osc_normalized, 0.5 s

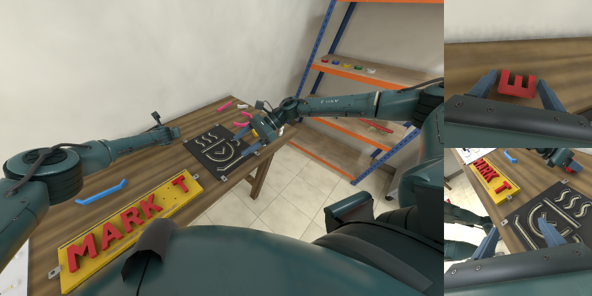R 451 -232 118, 6 79 -61, 100 -8 0, 77. L 725 21 30, 80 -5 -60, -6 -100 0, 80. Base. Head -20 46. Camera 105 -28 506, 65 -24 -72, -35 -94 0

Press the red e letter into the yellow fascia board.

[0.000, 0.000, 0.000, 0.000, 0.000, 0.000, -0.40, -0.001, -0.002, -0.002, 0.000, 0.000, 0.000, -0.02, 0.000, 0.000, 0.000, 0.000, 0.000]
